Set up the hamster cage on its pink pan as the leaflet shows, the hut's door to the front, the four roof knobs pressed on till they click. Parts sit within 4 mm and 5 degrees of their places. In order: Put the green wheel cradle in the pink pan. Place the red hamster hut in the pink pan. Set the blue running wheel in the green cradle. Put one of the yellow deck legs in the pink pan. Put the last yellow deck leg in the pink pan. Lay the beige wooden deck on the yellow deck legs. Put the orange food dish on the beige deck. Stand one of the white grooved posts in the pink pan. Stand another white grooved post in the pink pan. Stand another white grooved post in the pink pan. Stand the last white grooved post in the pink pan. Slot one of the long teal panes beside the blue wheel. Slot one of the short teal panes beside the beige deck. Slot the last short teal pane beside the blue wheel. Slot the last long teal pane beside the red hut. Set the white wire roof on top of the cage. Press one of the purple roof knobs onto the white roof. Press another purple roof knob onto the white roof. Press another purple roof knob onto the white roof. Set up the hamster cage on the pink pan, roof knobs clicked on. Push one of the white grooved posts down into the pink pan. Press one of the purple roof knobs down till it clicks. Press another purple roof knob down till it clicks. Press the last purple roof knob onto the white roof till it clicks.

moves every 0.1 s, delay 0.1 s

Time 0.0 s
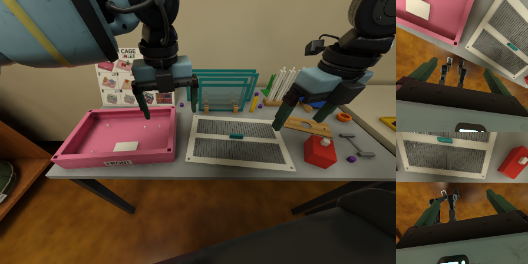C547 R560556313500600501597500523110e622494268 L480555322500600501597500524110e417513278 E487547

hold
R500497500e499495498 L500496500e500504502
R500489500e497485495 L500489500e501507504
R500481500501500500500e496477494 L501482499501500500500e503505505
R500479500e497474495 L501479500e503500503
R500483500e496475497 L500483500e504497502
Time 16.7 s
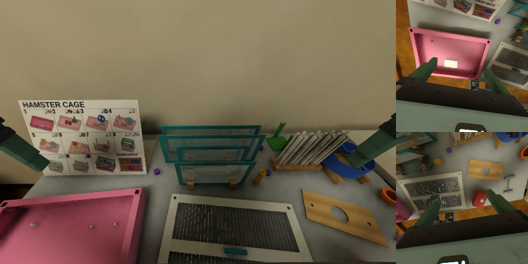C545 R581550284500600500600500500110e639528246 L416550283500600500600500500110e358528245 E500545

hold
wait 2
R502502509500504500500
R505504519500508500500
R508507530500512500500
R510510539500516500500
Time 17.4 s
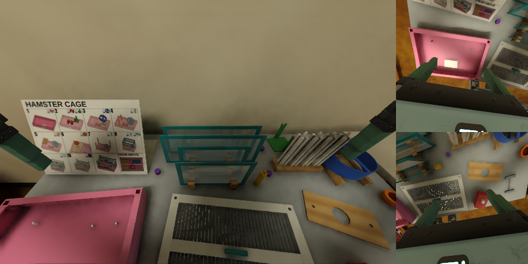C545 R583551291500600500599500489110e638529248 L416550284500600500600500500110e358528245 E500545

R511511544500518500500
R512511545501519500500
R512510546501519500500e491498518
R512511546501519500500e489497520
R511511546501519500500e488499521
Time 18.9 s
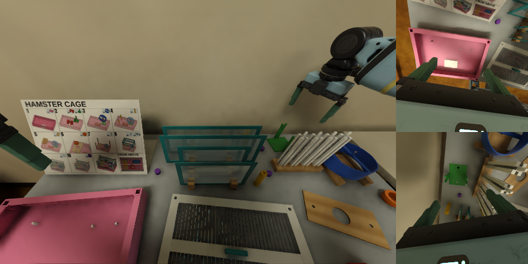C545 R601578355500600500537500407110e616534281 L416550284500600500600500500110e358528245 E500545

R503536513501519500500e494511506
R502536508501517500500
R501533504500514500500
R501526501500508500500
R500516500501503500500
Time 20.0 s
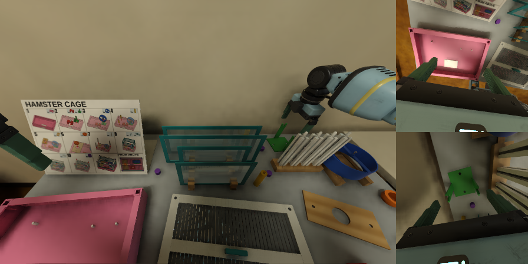C545 R602598359500600501509501400110e614542283 L416550284500600500600500500110e358528245 E500545

R502523499
R501524500
R500520500
R500513500
R500506500
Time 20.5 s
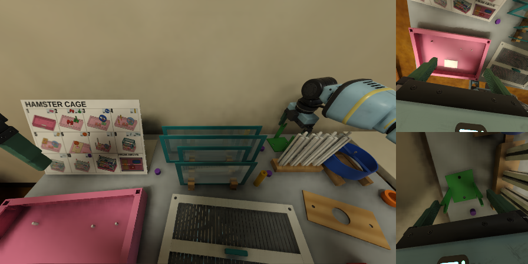C545 R603609359501600500511500401110e614547283 L416550284500600500600500500110e358528245 E500545

hold
hold
R500500500500500500460
R500500500500500500460
R500500500500500500460
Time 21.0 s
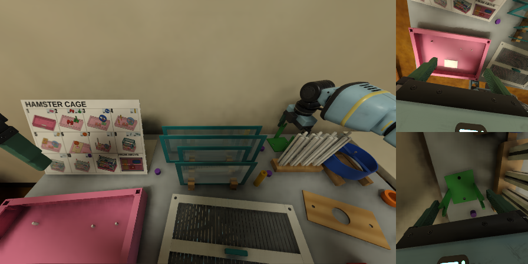C545 R603610359501600500511500401095e614548283 L416550284500600500600500500110e358528245 E500545

R500500500500500500460
R500500500500500500490
R500500500500500500490
R500500500500500500490
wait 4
R500492500
R500482500
R500469500e501483501
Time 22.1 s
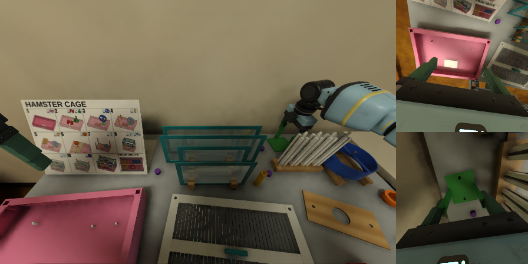C545 R603608359501600500511500401085e614546283 L416550284500600500600500500110e358528245 E500545

R500459500
R500452500
R500451500
R499449501
R499449500
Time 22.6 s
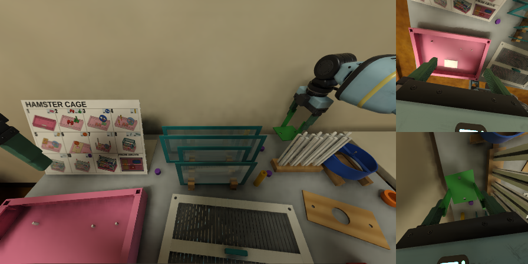C545 R603585359501600501511501401085e613535283 L416550284500600500600500500110e358528245 E500545

R500450500e490475503
R500449500e488474505
R500451500e486475505
R500455500
R500463501
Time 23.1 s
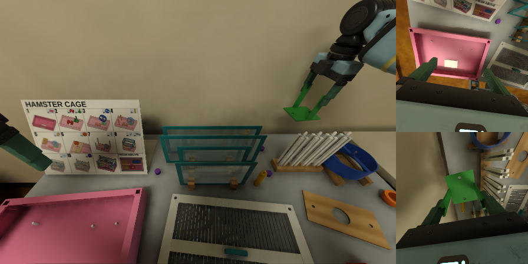C545 R603557359501600500511500401085e607522285 L416550284500600500600500500110e358528245 E500545

R500476500
R500488500
hold
hold
R500500500
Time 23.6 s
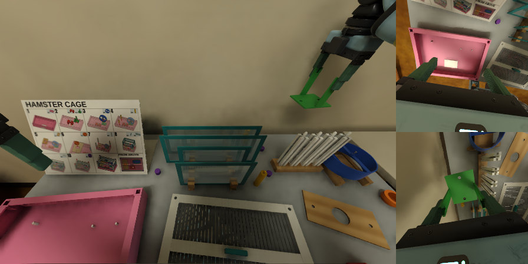C545 R602548359501600500511500401085e604519286 L416550284500600500600500500110e358528245 E500545

hold
B498502500
B494506500
B489510500
B485514500
B482518500
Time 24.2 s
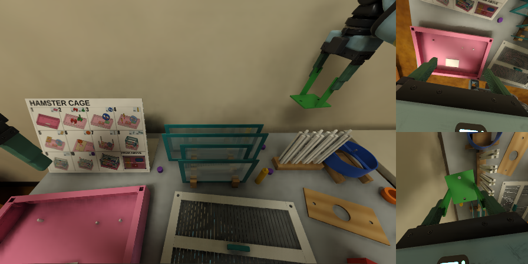C545 R602548359501600500511500401085e603519286 L416550284500600500600500500110e358528245 E500545

B478522500
B475525500
B472528499
B469531499
B467533500
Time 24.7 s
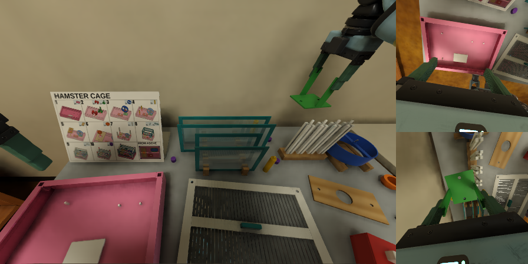C545 R602548359501600500511500401085e603519286 L416550284500600500600500500110e358528245 E500545

B465535500
B464536500
B462537500
B462538500
B462538499
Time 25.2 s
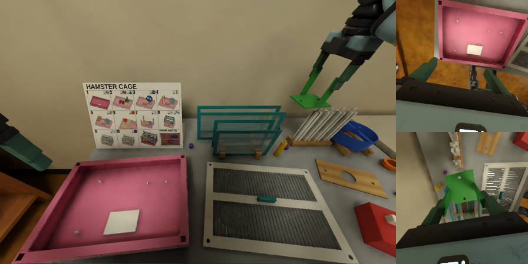C545 R602548359501600500511500401085e604519286 L416550284500600500600500500110e358528245 E500545

B462537499
B463536500
B465535500
B467533500
B469531499
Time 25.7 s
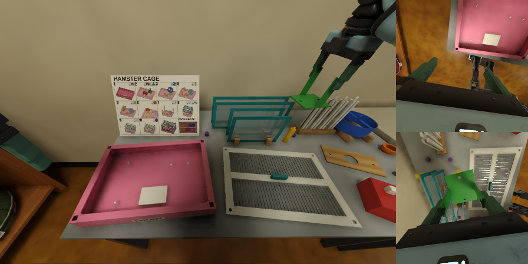C545 R602548359501600500511500401085e604519286 L416550284500600500600500500110e358528246 E500545

B472528499
B474525500
B477522500
B481519500
B486515500
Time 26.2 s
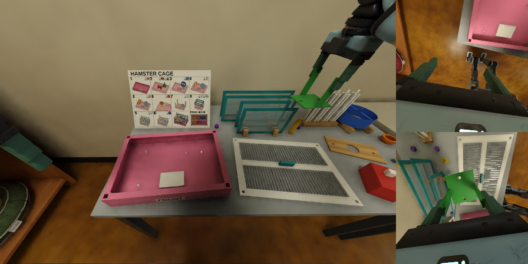C545 R602548359501600501511500401085e604519287 L416550284500600500600500500110e358528246 E500545

B490511500
B493506500
hold
hold
hold
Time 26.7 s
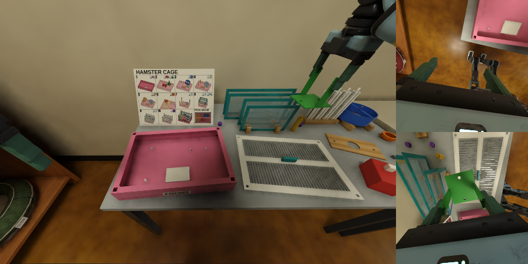C545 R602548359501600501511500401085e604519286 L416550284500600500600500500110e358528246 E500545

hold
hold
hold
hold
hold
R491503499
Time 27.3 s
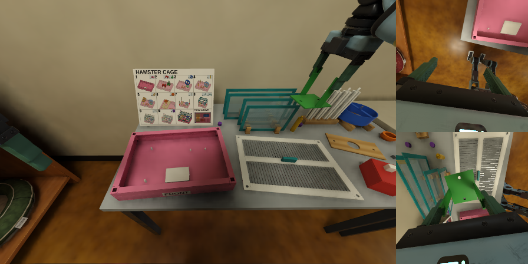C545 R602548359501600500511500401085e604519286 L416550284500600500600500500110e358528245 E500545

R480506498
R468510497
R458513496
R453516495
R452516495e494505506
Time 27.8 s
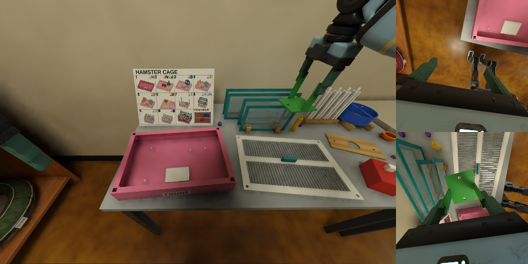C545 R587553358501600501511501401085e605523287 L416550284500600500600500500110e358528245 E500545

R451516495500501500500e490505508
R450516496e486505510
R451516496e485505509
R451516495e483506510
R451517495e479506512
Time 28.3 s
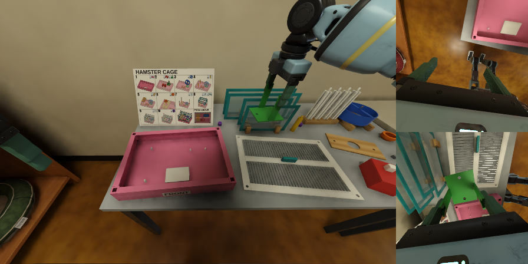C545 R560562355502600501510501400085e597525292 L416550284500600500600500500110e358528245 E500545

R451516496e477505511
R451517496500501501500e475505511
R451516495
R451515495500500500500
R452515496
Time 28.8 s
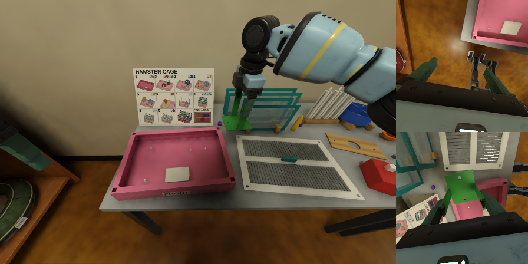C545 R532571353501600501509501400085e582528298 L416549283500600500600500500110e358528245 E500545

R451517496
R451517496500501500500
R453519496e462507505
R457524496e465509503
R469534497e476517502
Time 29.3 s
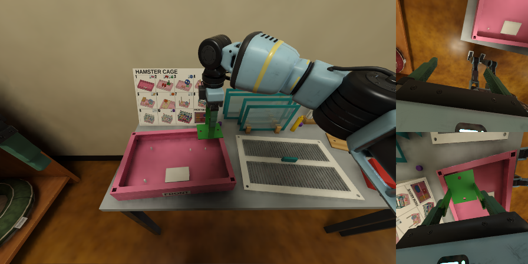C545 R506581351501600501508500400085e562533301 L416550284500600500600500500110e358528245 E500545

R483543498e487523502
R494541500e497520500
R498533500
R499523500
R500515500
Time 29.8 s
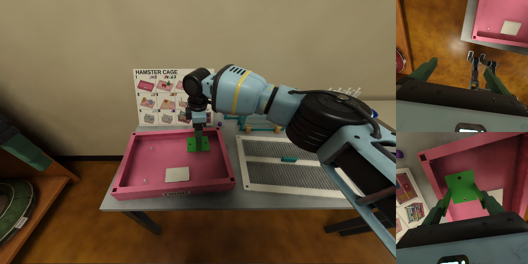C545 R499601350501600501508501400085e558544302 L416550284500600500600500500110e358528245 E500545

R501507500
hold
hold
hold
R499501500
R499503500
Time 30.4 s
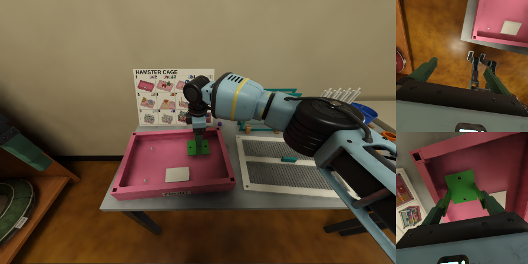C545 R499604350501600501508501400085e558545302 L416550284500600500600500500110e358528245 E500545

R500505500
R500505500
R500505500
R500505500
R500505500
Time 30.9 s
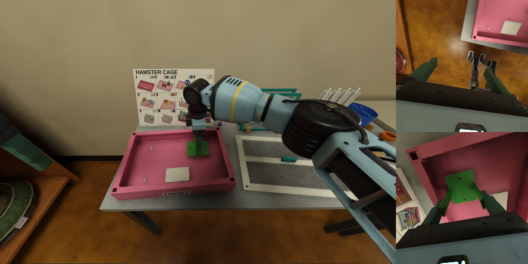C545 R499607350501600501508501400085e558546301 L416550284500600500600500500110e358528245 E500545

R500505500
R500505500
R501505500
R501504500
hold
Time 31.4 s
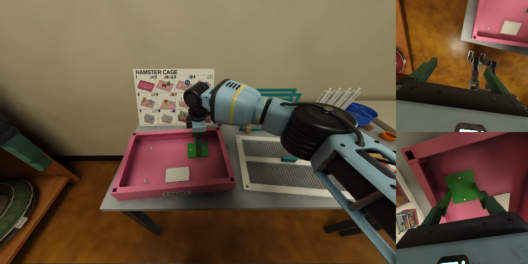C545 R499610350501600501508501400085e558548302 L416550284500600500600500500110e358528245 E500545

R500502500
hold
hold
R500500500500500500500
hold
hold
hold
R500500500500500500519
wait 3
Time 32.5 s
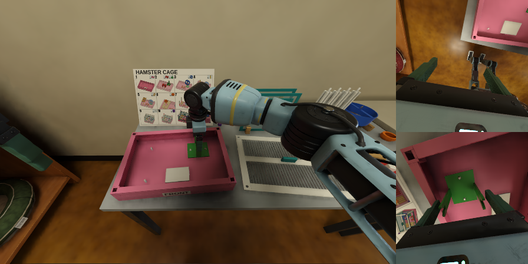C545 R499610350501600501509501400104e558548301 L416550284500600500600500500110e358528245 E500545

R500497500
R500489500
R500478500500499500500
R501465500500496500500
R505460499500492500460
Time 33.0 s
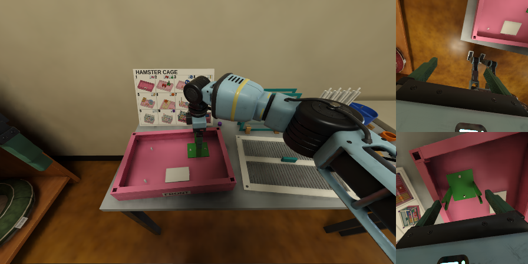C545 R499600350501600501511501401104e559543302 L416550284500600500600500500110e358528245 E500545

R513464497500486500460
R524475495500483500460e526484499
R535487494500482500469
R543495492499481500500
R547500491499481500500
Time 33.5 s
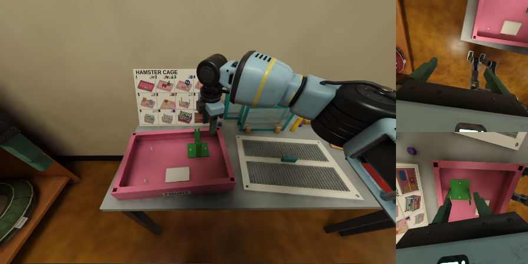C545 R514588347501600501541501409050e575537300 L416550284500600500600500500110e358528245 E500545

R549502491499482500500
R549503491499482500500e543500487
R549503491499482500500e542499484
R548502491500482500500e540501482
R549502490500481500500e538501480
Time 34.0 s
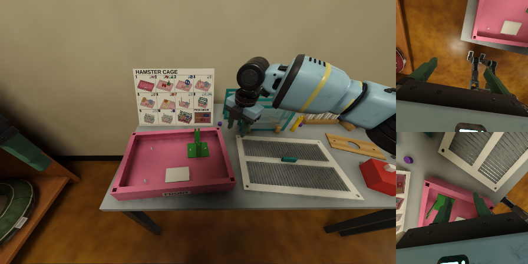C545 R541589342500600501570501429050e600538292 L416550284500600500600500500110e358528245 E500545

R549502491500481499500
R549502491500482499500
R548503491499482500500
R548502491499482500500
R549502491499482500500
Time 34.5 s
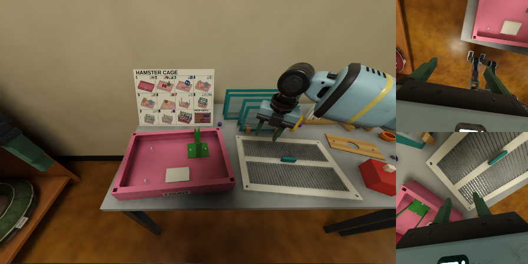C545 R568591337500600501590500457050e619541279 L416551284500600500600500500110e358529245 E500545

R549502491500481500500
R548502491500481500500e524498472
R549502491500482500500
R549502491500482500500
R549502491500481499500
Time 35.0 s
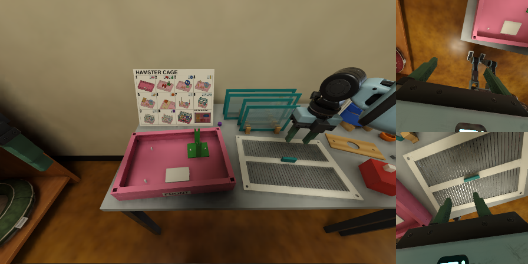C545 R595592332500600500600500491050e631541264 L416550284500600500600500500110e358528245 E500545

R548502491500481499500
R548502491500481500500
R549502491500482500500
R549502491500482500500
R549503491500481500500
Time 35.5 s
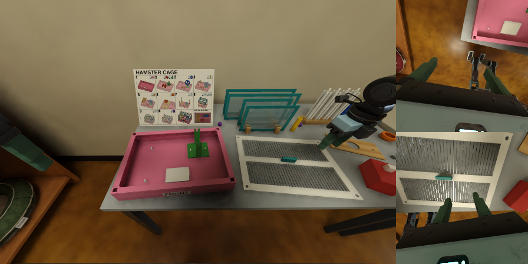C545 R622593327500600500596500526050e638542252 L416550284500600500600500500110e358528245 E500545

R549503491500481499500
R548502492500481499500e505497488
R549502492500481500500
R549501492500482500500
R548502491500482499500
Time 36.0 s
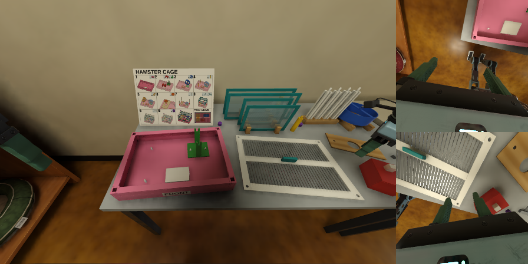C545 R649594322499600499581501558050e640542246 L416550284500600500600500500110e358528245 E500545

R549503491501481499500
R549503491501481500500
R549502492500481500500
R543505493500482499500
R530512495500484499500
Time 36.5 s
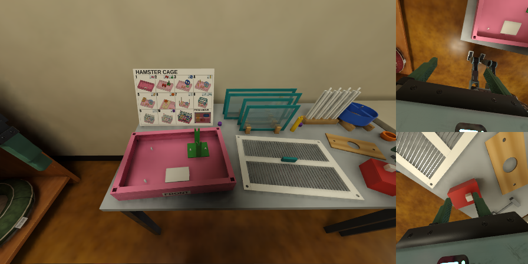C545 R675596316499600500556501583050e639543249 L416550284500600500600500500110e358528245 E500545

R517517497500488499500
R507517500500493499500
R502513501
R499507501
R499502500
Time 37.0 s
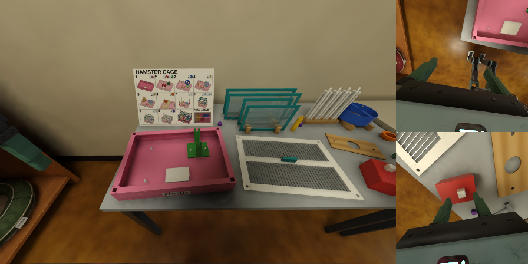C545 R679603316500600499546501589050e638545251 L416550284500600500600500500110e358528245 E500545

hold
hold
R500512500e499500499
R499523500501500500500
R499524500
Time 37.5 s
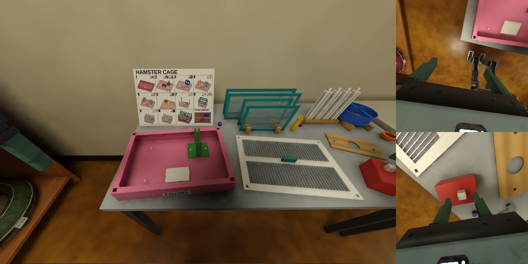C545 R679608316500600500546500589050e638546251 L416550284500600500600500500110e358528245 E500545

R500519499
R500511500
hold
hold
R500500500500500500460
R500500500500500500460
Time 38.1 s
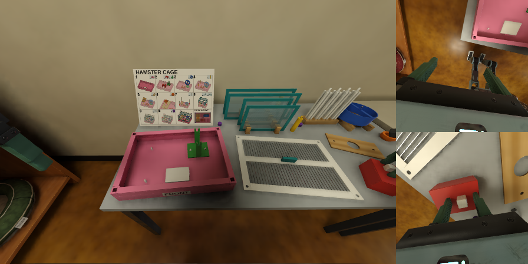C545 R679613316500600500546500589050e638548251 L416550284500600500600500500110e358528245 E500545

R500500500500500500460
R500500500500500500465
hold
hold
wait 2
R500490500
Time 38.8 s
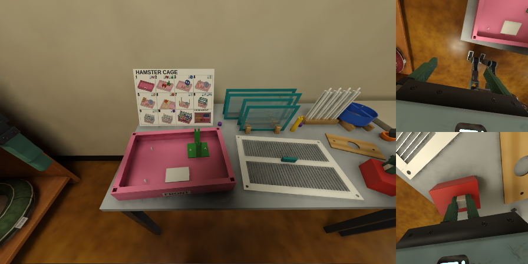C545 R679613316500600500546500589019e638548251 L416550284500600500600500500110e358528245 E500545

R497481500
R481477500500503500500
R465480500500505500500
R454484500500506500500
R448489500499508501500
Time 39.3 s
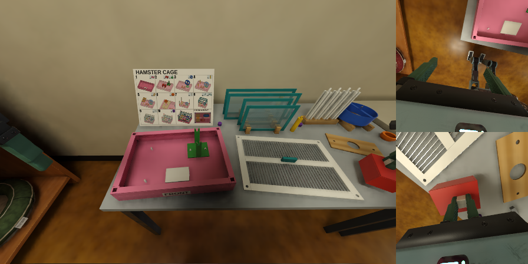C545 R666604316501600501551499586019e641544243 L416550284500600500600500500110e358528245 E500545

R445492501499508501500
R444493501500508501500
R445493500500508501500
R445492500499508501500e500496502
R445492500499508501500e498496508
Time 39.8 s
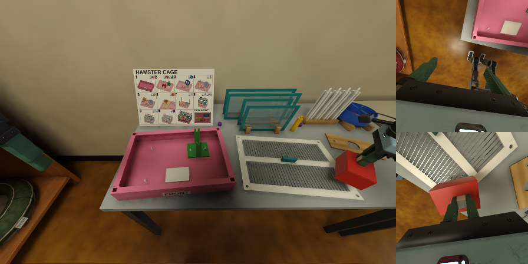C545 R636599316501600500564499577019e642543240 L416550284500600500600500500110e358528245 E500545

R445492501500508501500e497498511
R445493500500508501500e496498514
R445492500500508500500
R446492500500508500500
R445492500499508501500
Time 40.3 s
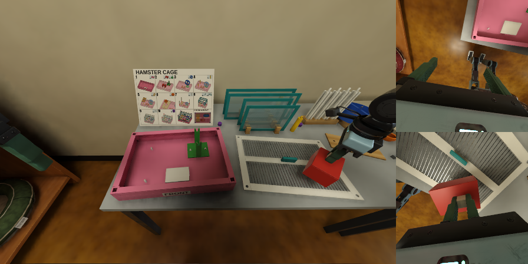C545 R606595317501600501575499566019e640542247 L416550284500600500600500500110e358528245 E500545

R446492500499508501500
R446492501500508500500e486496530
R446493501500508500500e483494532
R446492501500508501500e481495532
R446492500500508501500e479496532
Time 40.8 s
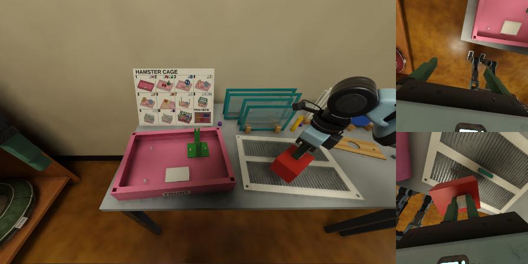C545 R576591317500600501584499554019e631540264 L416550284500600500600500500110e358528245 E500545

R446493500500507500500e475496534
R447492501500507500500e470494535
R446491501500508501500
R446492501500508501500
R446493501500508500500
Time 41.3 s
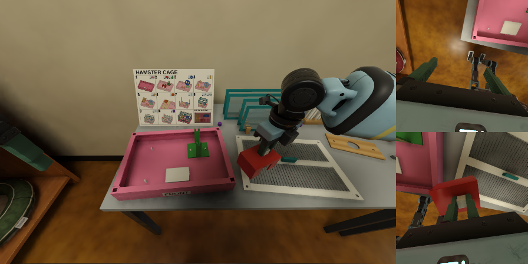C545 R546587318500600501591500541019e615538282 L416550284500600500600500500110e358528245 E500545

R446492501500508500500e458491529
R446492500500508500500
R446492500500508501500
R446492501501508501500
R446492501501508500500
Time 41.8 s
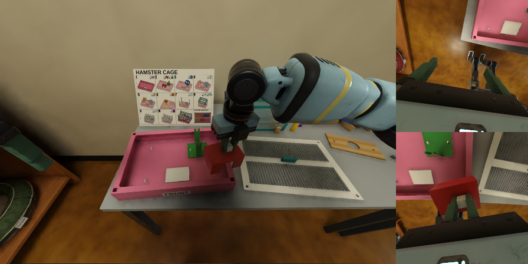C545 R516583318500600501597500526019e590534296 L416550284500600500600500500110e358528245 E500545

R446492501500508500500e450490513
R446492501500508501500
R447494500500507501500
R452506500501506501500
R460521501501506500500
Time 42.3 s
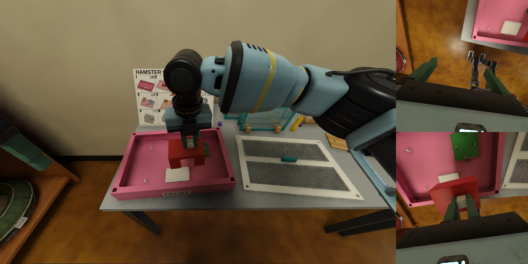C545 R488580318500600501599500512019e562532301 L416550284500600500600500500110e358528245 E500545

R476538501
R491549501500501501500e494523501
R499548501
R501539501
R501528500
